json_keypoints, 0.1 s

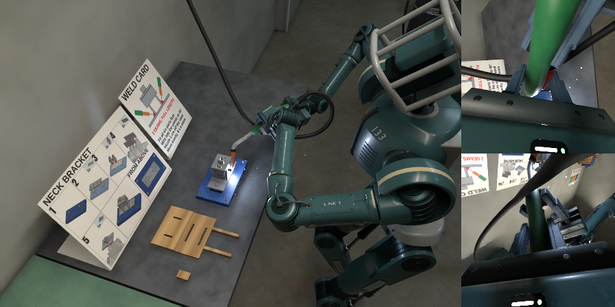R 388 -217 170, 73 65 18, -60 75 -27, 34. L 425 -194 148, 34 -61 -71, -60 44 -67, 43. Base. Camera 386 867 1117, 10 -68 -72, -99 -12 -2
{"right": {"points": [300.0, -295.5, 147.5, 404.2, -237.1, 176.9, 372.0, -196.9, 162.4]}, "left": {"points": [383.4, -120.3, 233.5, 405.5, -179.8, 126.9, 443.6, -207.4, 168.9]}, "base": [0.0, 0.0, 0.000]}

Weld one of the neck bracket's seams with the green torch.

{"right": {"points": [300.7, -295.2, 148.2, 402.4, -233.8, 176.3, 375.7, -200.4, 165.0]}, "left": {"points": [384.6, -120.4, 233.4, 408.4, -181.0, 128.5, 443.4, -206.4, 167.2]}, "base": [0.0, -0.1, 0.000]}
